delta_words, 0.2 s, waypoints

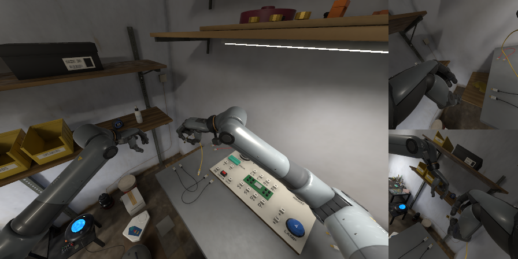R -37 354 414, -38 91 14, -79 -40 46, 1, tips 17 33 108, 25 55 109, 6 45 65, -13 42 59. L -240 417 447, 30 94 16, -10 20 -97, 30, tips 17 -22 123, 25 -68 125, 6 -69 124, -13 -40 66. Base. Head 0 36. Camera 1470, 0 59 81, 100 0 0

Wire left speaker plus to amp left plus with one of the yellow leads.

R left 16 up 57 near 19 tipaway 3 ccw 6 tipleft 5 close 1t501503498i500497498m500500500r500499501 L right 24 down 36 near 6 tipaway 3 cw 8 tipright 9 close 2t500498501i500499500m500500500r500500500 B500500500
